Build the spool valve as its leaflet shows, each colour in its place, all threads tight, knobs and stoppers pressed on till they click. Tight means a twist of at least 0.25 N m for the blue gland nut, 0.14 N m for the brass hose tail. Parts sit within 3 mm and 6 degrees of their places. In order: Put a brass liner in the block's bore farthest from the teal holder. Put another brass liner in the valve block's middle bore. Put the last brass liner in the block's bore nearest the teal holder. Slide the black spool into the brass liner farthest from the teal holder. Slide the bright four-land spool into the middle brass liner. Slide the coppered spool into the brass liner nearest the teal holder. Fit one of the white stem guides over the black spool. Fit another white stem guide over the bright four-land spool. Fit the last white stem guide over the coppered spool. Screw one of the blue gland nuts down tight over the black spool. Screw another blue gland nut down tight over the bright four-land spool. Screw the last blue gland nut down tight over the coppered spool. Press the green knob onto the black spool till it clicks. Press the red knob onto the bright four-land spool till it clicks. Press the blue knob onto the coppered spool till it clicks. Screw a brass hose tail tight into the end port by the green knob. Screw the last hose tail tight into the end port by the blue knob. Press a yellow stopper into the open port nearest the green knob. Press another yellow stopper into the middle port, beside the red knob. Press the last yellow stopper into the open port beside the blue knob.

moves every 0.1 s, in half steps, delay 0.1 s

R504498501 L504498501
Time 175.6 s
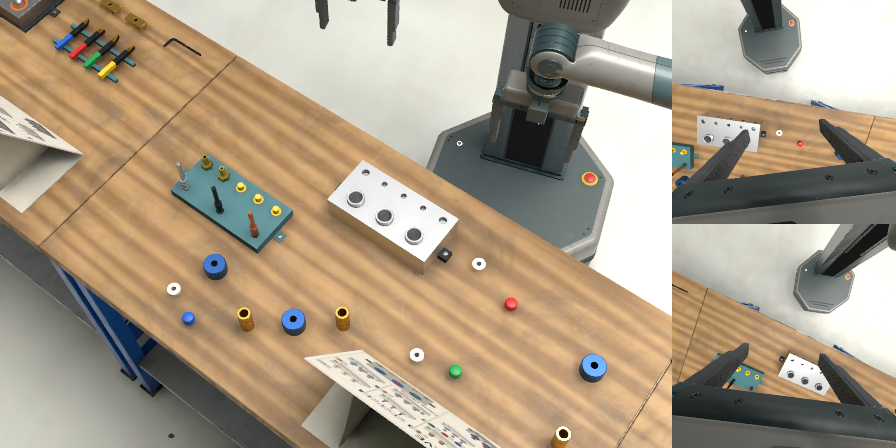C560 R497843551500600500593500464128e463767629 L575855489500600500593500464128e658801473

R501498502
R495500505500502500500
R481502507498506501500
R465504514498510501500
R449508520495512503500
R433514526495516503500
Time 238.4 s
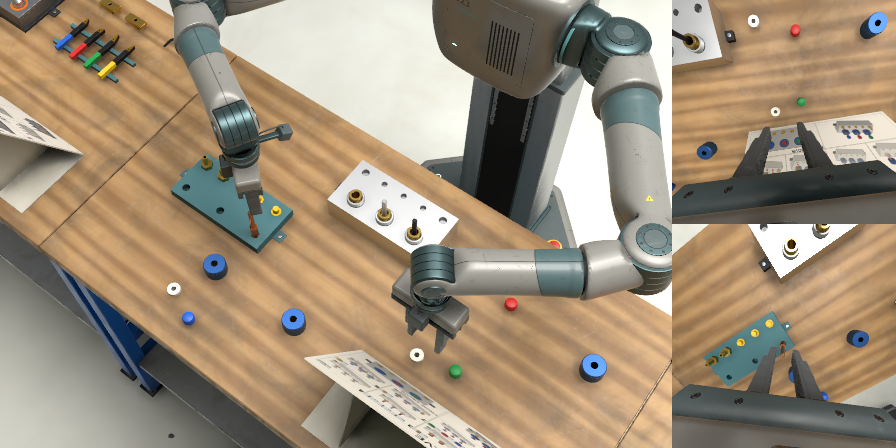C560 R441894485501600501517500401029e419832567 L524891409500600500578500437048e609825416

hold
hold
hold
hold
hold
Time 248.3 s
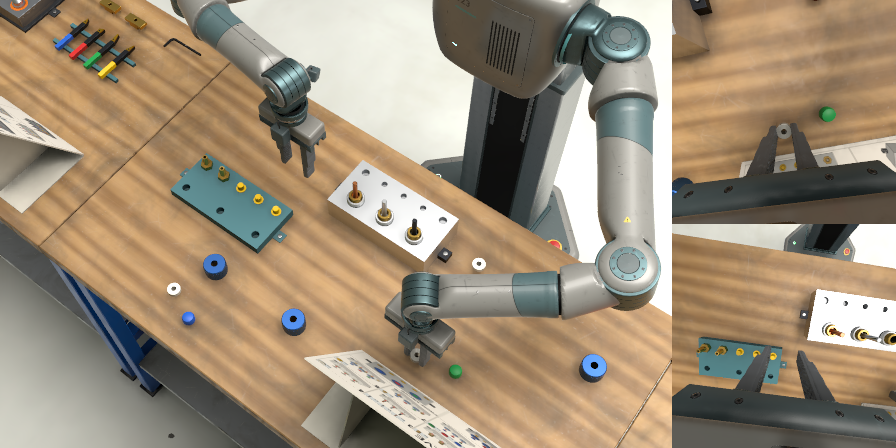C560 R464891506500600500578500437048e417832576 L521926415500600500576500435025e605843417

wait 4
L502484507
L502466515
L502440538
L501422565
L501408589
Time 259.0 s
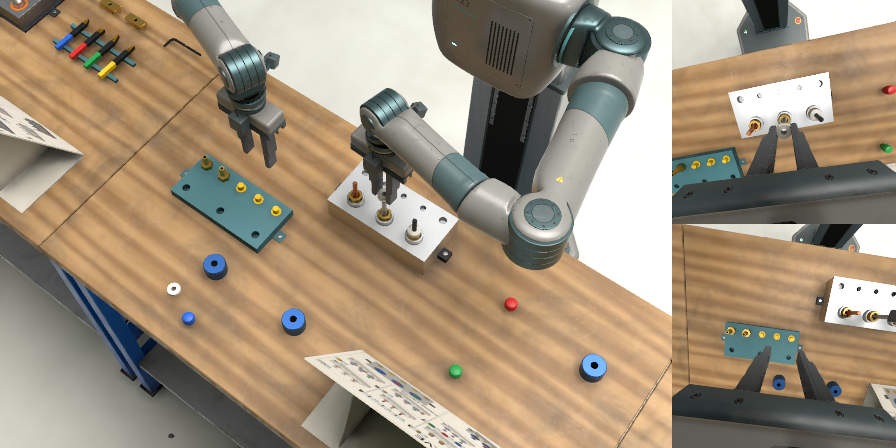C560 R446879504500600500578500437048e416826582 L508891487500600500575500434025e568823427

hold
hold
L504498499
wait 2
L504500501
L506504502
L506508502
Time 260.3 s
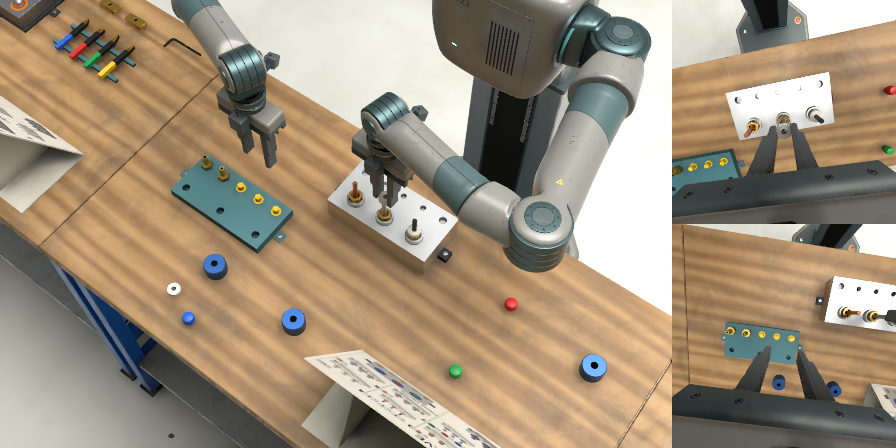C560 R446879504500600500578500437048e416826582 L508894487500600500575500434025e568825427

L504498501
hold
hold
hold
hold
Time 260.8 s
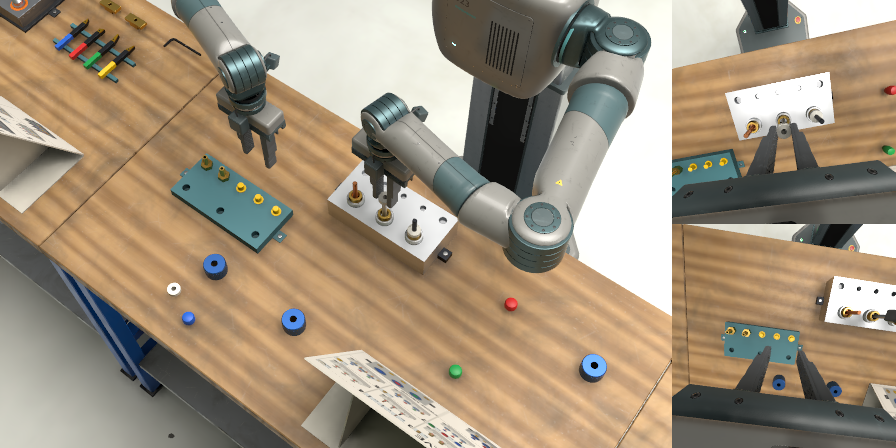C560 R446879504500600500578500437048e416826582 L508894487500600500575500434025e568825427

hold
L502490501
L502482501
L502482501
hold
hold
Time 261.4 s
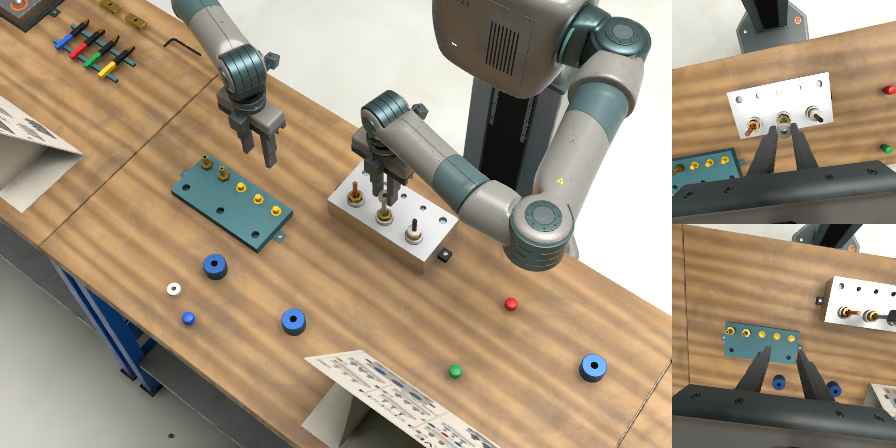C560 R446879504500600500578500437048e416826582 L508892487500600500575500434025e568824427

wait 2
L502500501
L500502500
L500506500
L502508501
L504510501
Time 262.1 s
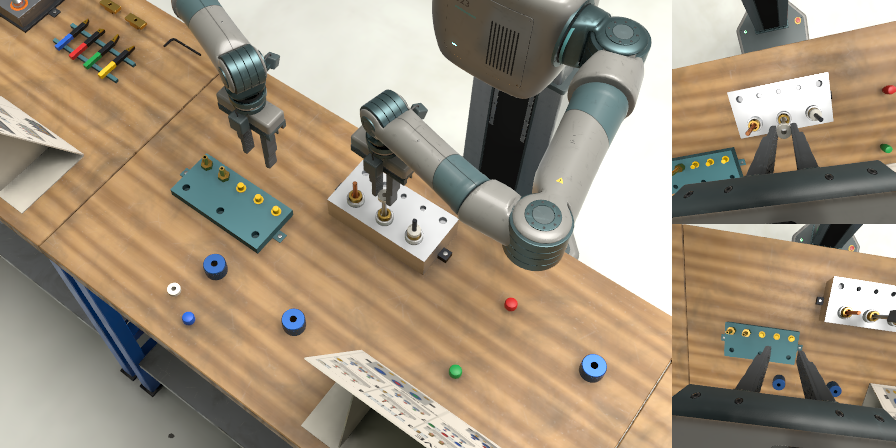C560 R446879504500600500578500437048e416826582 L508892487500600500575500434025e568824427

L504510501
L502510501
L502508501
hold
hold
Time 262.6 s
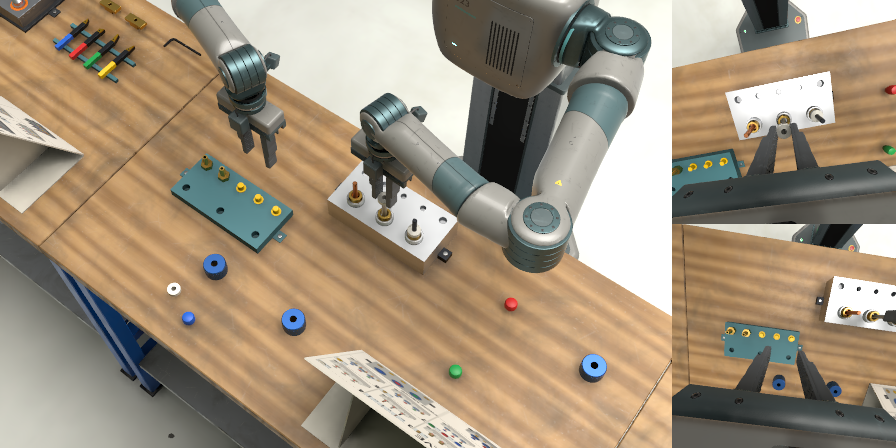C560 R446879504500600500578500437048e416826582 L508894487500600500575500434025e568826427

hold
L504514501
L504530501
L504548501
L502554501
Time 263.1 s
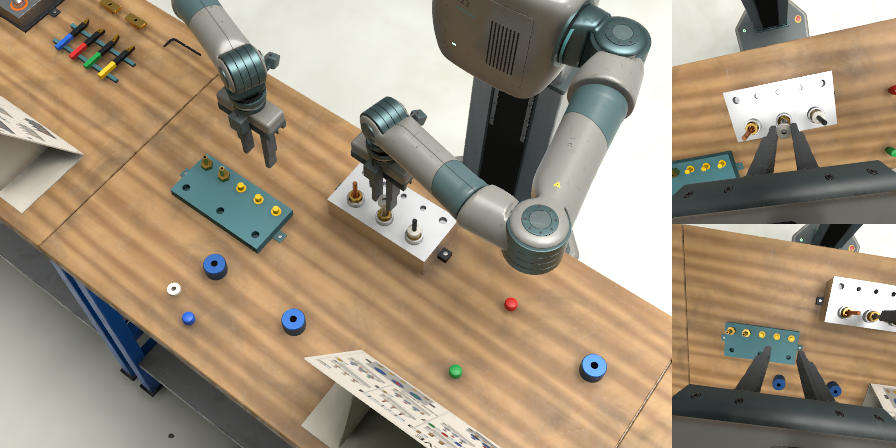C560 R446879504500600500578500437048e416826582 L508898487500600500575500434025e568827427

L502550501
L504540501
L504522501
hold
hold
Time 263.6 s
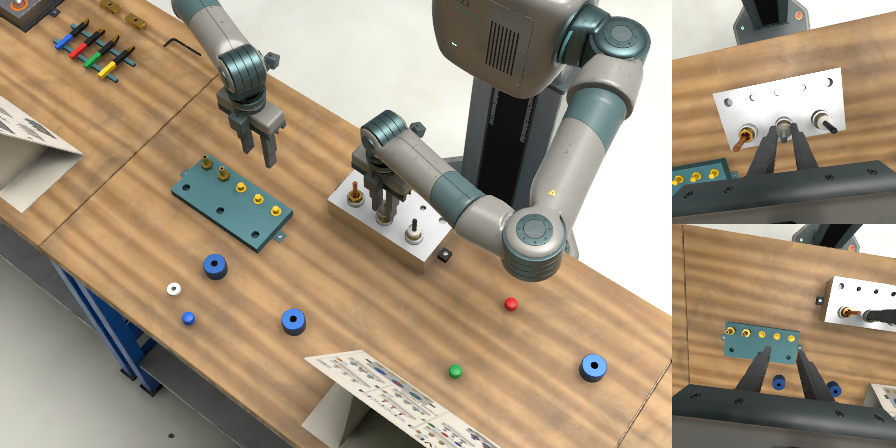C560 R446879504500600500578500437048e416826582 L508907487500600500575500434025e567834427

L502500501
hold
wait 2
R492482490500502500500 L504498501500500500515
R478470473499504502500 L504492501
R450474445497512503500 L504474501
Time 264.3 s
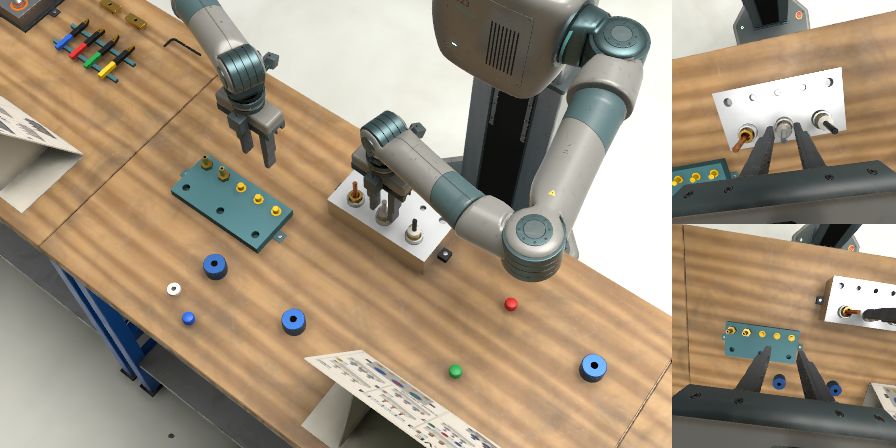C560 R445877503500600500578500437048e416826582 L508907487500600500575500434040e567834427

R426496420495520505500 L504448499
R409530405494528507500 L510414494498498501500
R407558401492532508500 L518386486497498503504
R408578403491534510500 L541380472495498505500e547416486
R411590406491534510500 L564392455495498505500e579428474
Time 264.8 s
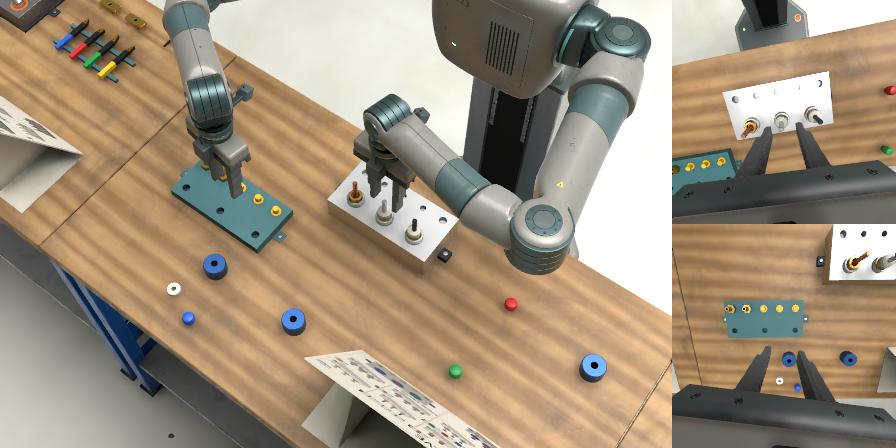C560 R428881486497600497566500425048e418827572 L509892486499600499576500435044e569826426

R413598408493534511500 L590430435495498503500e611458463
R415602409493534512500 L608470421498496501504e635492459
R415604409493534512500 L612506414501496498500e645514462
R416604411493534512500 L609524417503498495500
R422600419493530512500 L604534422506498493500
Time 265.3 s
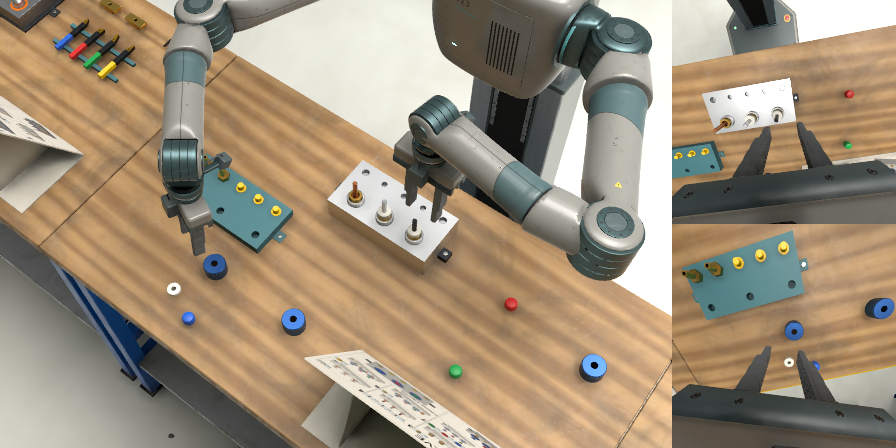C560 R410902467490599495545500411048e423836557 L528882471497600497577500437048e592818419

R433594432495524511500 L598540427
R454578455 L580538443503498497500
R472556474497508505500 L556534459
R488534491 L530520481
R494518498
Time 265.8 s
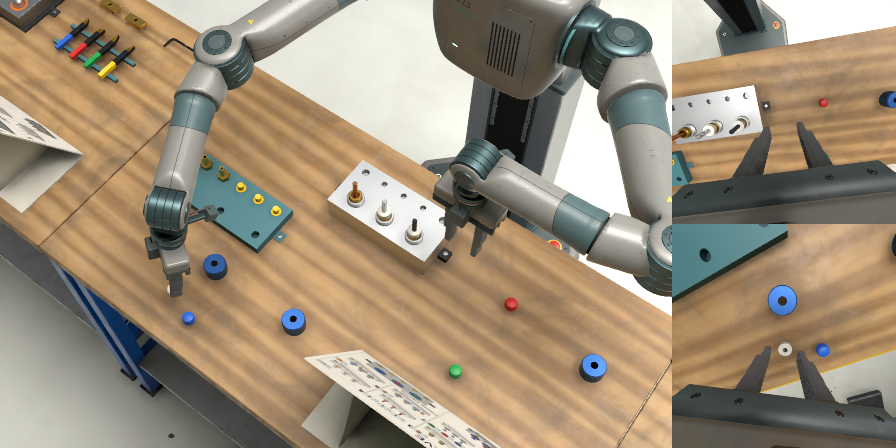C560 R398919455485599495533501406048e432844541 L545890457499600500578501437048e618825416

L502500501
hold
hold
hold
hold
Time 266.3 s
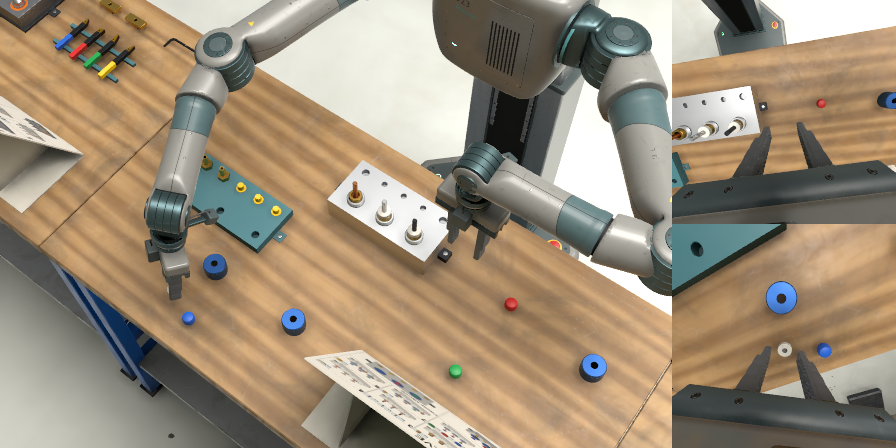C560 R398921455484599494533500405048e432846541 L546891456500600500578500437048e620826416

hold
hold
hold
L499498504
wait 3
R501506502 L499498502
R501516502
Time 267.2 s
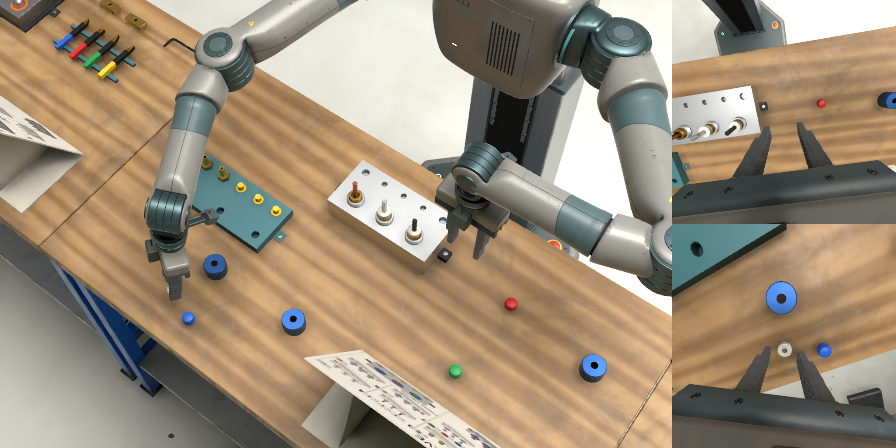C560 R398921455484599494533500405048e432846541 L545891457500600500578500437048e620826416

R501524502
R502524501499498502500
R502516501
R501508502500500500460
R503502503500500500460
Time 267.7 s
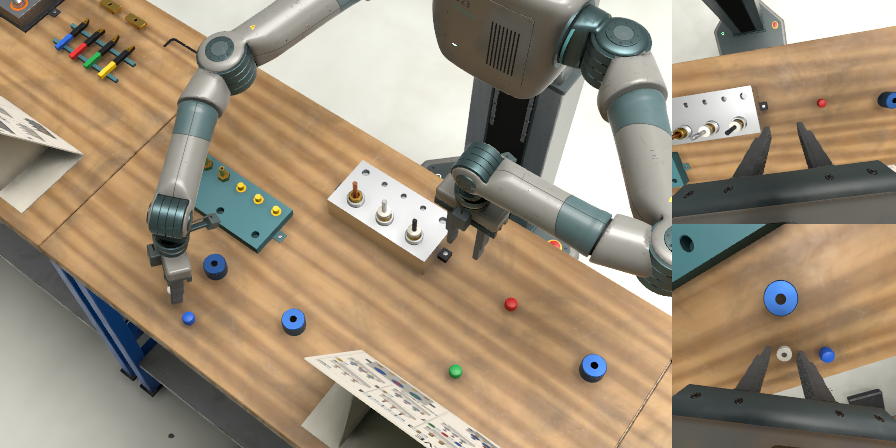C560 R398925455483598494533500406048e433848540 L545891457500600500578500437048e620826416

R503500503500500500460
R501500502500500500490
R501500504500500500490
R501500504500500500490
hold
hold
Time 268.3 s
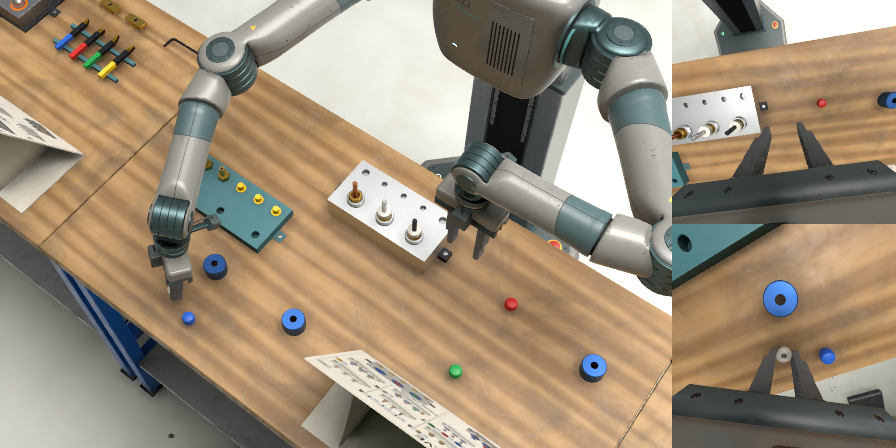C560 R398926455483598494533500406027e433848540 L545891457500600500578500437048e620826416

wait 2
R505486505
R514470510500498500500
R539450519500492500500
R564436532500484500500
R592428543500470500500
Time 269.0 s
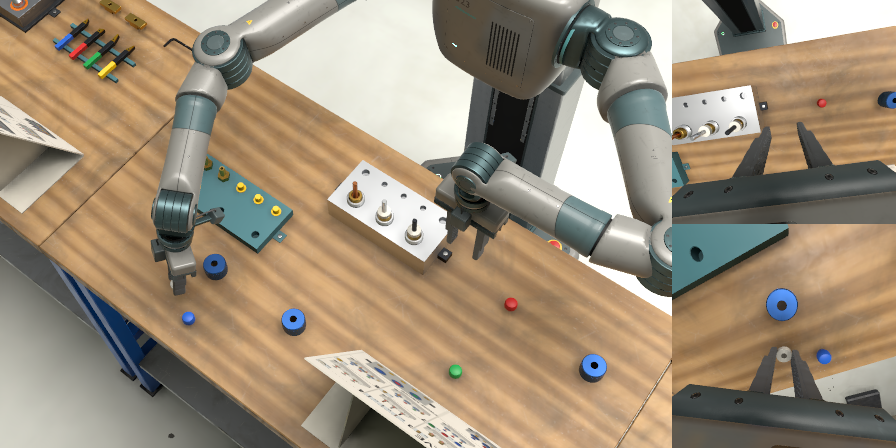C560 R401921456483598494535500406027e431846543 L545891456500600500578500437048e620826416

R610426554501458498500
R623426560501450496500
R629430561503446497500
R632438564503444497500
R636446565502444499500
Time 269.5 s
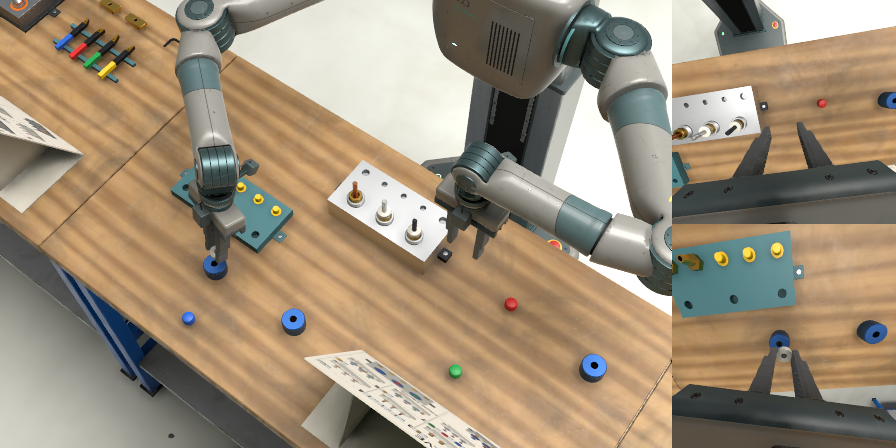C560 R425906467485598488563500422027e423840558 L545891457500600500578500437048e620826416

R639456568502444499500
R639460568502444499500
R639462568502444499500e494480513
R641464569503444497500e496482507
R641464569502444499500e502478492
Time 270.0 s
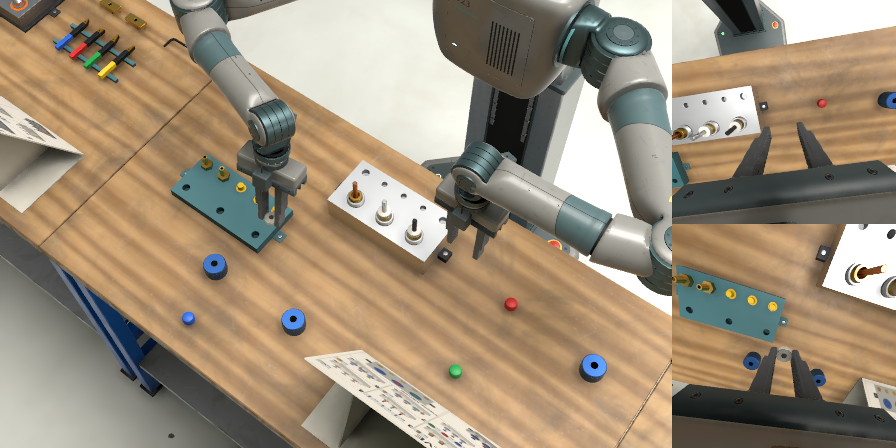C560 R453897480491598484589501454027e420835566 L545891457500600500578500437048e620826416

R641464569502444499500
R640466566501446498500
R636470565502450499500
R619478559502462499500
R597486549502474499500
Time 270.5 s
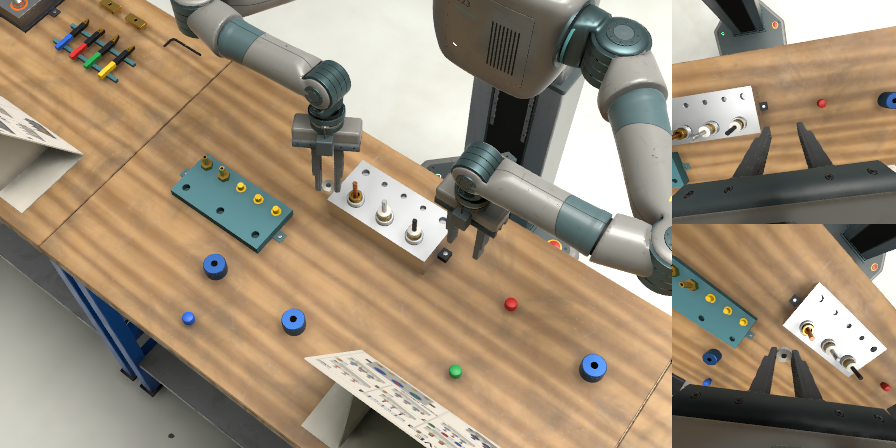C560 R482890494497598482600501490027e421831562 L545891457500600500578500437048e620826416

R566502532
R537512518
R516514509501498498500
R505508503
hold
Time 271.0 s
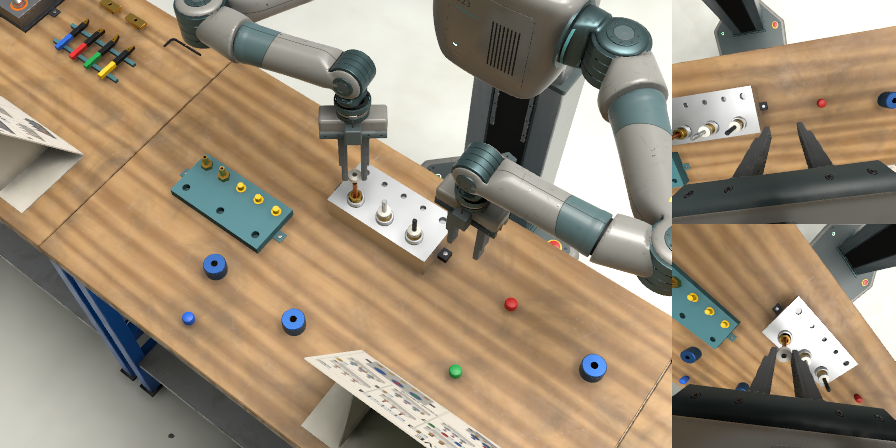C560 R493891499499599483600500499027e423831556 L545891457500600500578500437048e619826416

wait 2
R502500501
R502504499
R502508499
R502510501
R499510502
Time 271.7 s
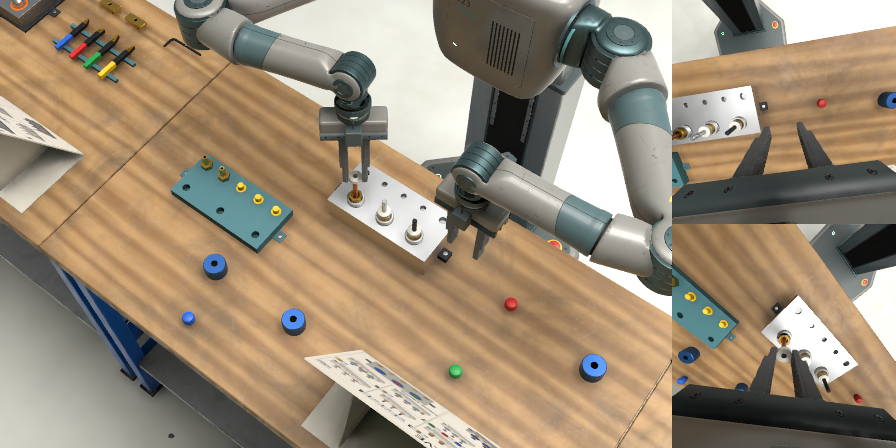C560 R493892498499599483600500499027e423832556 L545891457500600500578500437048e620826416

R501510502
R501510502
R501510502
hold
hold
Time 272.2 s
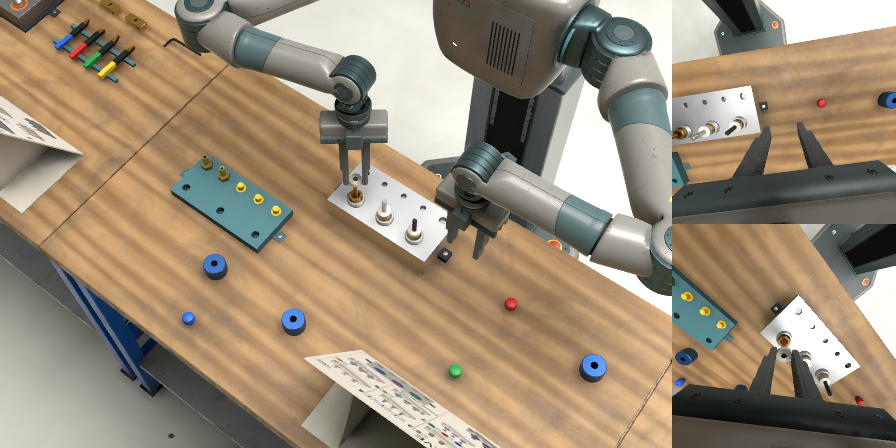C560 R493895498500598483600500499027e423834556 L545891457500600500578500437048e620826416

R499500502
hold
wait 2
R501512502
R501526502
R501544502
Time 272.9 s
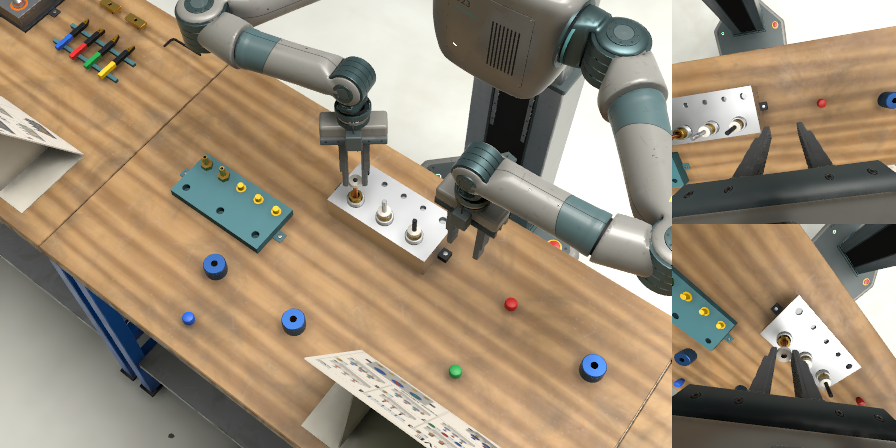C560 R493896498499598483600500499027e423835556 L545891457500600500578500437048e620826416

R501552502e501536504
R501548502e501532504
R501538502e498524506
R501522502
hold
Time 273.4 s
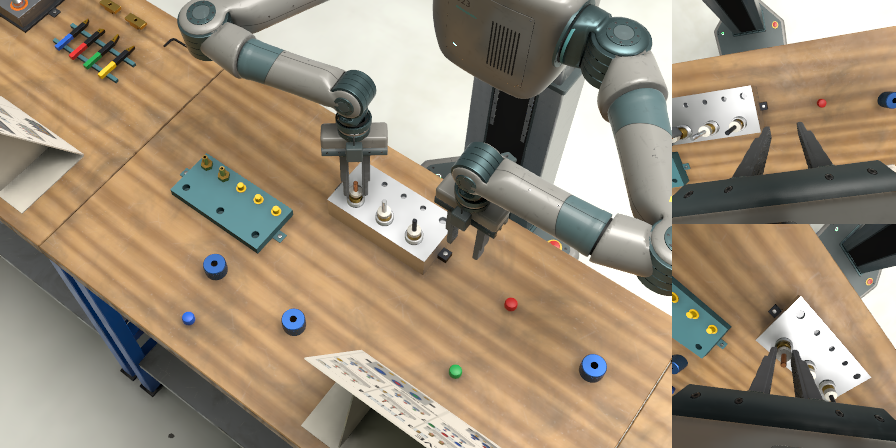C560 R493905498499598483600500499027e423841557 L545891457500600500578500437048e620826416

hold
hold
R501498502500500500514 L514482493500496500500
R501494502 L530470479500492500505e540482505
R501474502 L562466452500478500500e586482511
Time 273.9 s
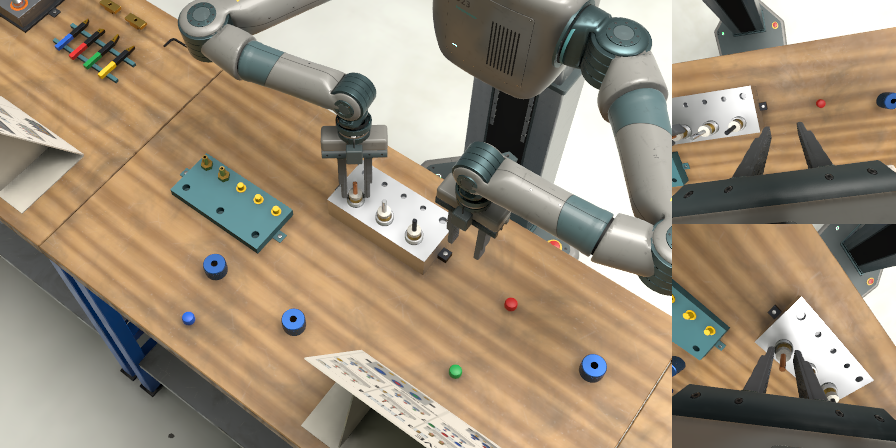C560 R493907498499598483600500499041e423842557 L546890456500600500579500438048e620826416

R500450500500502500500 L591478429500462500508e625494519
R489418493504516499500 L613502410500450500500e651510530
R475396485508532500504 L623524404500442500506e659524540
R447396467513546499500 L623546404501440498500e647530547
R418416451515552498503 L620560406501438498505e637534553
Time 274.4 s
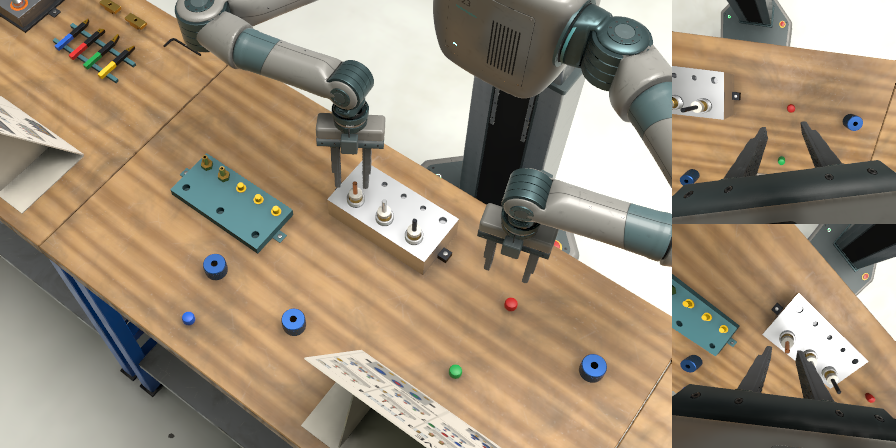C560 R491893497498599485599500488045e423834556 L566889439499600500594501465062e646825420

R390448438516558496500 L616570407499438498500e619532557
R376474430514560493500 L614572408498438499500e607526558
R375500433512558493500 L613574410498438499500
R387520443510552494500 L613572412498440499500
R416534459507536498500 L606572421498448499500
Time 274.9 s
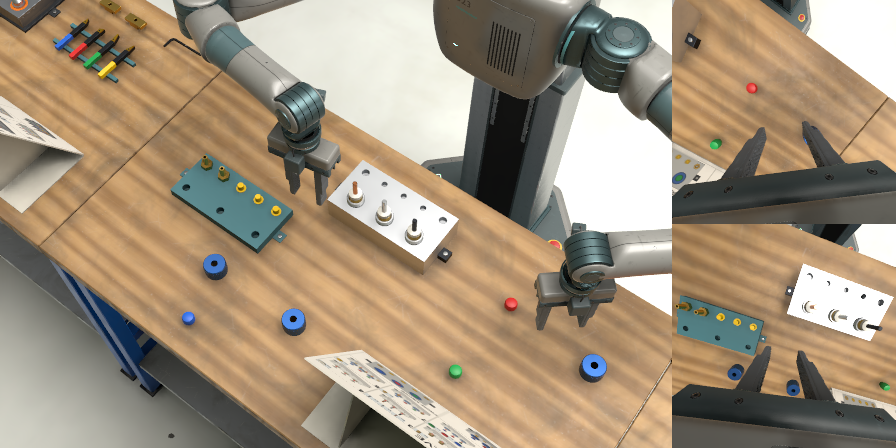C560 R468885483499600498586499448048e423826556 L590904419500600501599500510067e672831432

R447538475502522499500 L591566431498460499500
R474530489 L562554452498476499500
L536542472498488499500
R497506503499500502500 L515526490
L504512499
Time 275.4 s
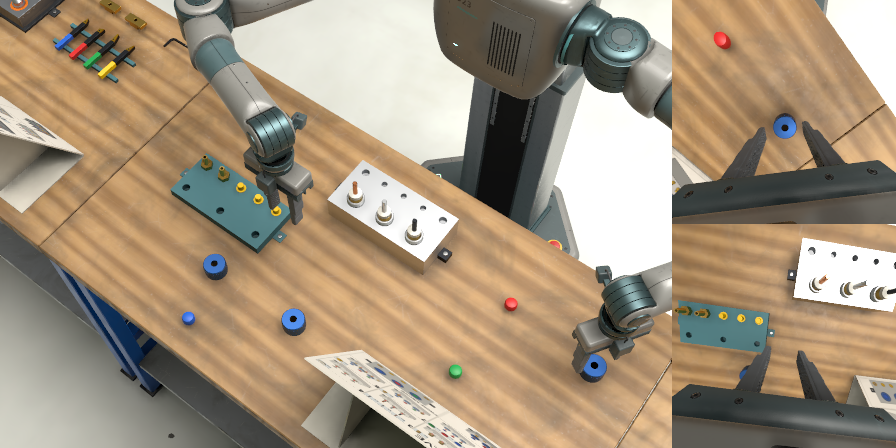C560 R459891478501600500578499437048e423830556 L605917406500600501595500533067e683834439

hold
R499498502
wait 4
R499498504
hold
hold
L499512504
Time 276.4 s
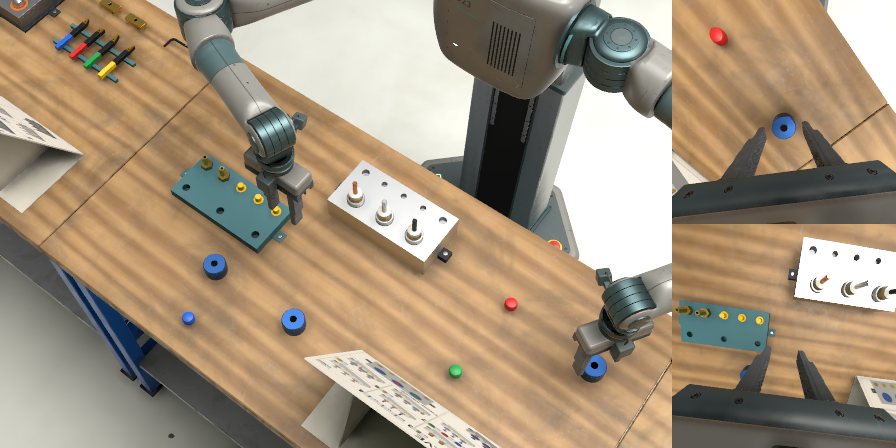C560 R458891478500600500578500438048e423830556 L606918406500600500594500533067e683835440

L500528506
R499500504 L501538504
L501536504
L499526504
L499514504498500499460
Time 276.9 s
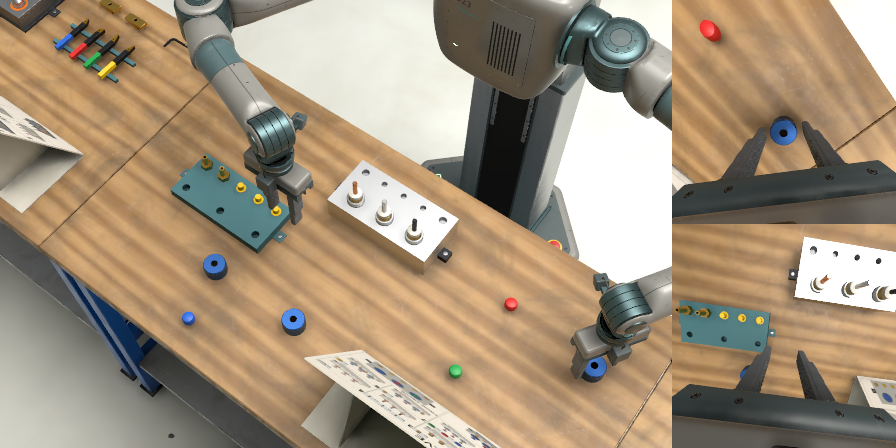C560 R458891478500600500578500438048e423830556 L606924407500600500594500533067e682836439

L499506502498500499460
L499502502500500500460
L499500502500500500490
R499498502 L499500502500500500490
L499500502500500500490
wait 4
L497486505
L489472511500496500500
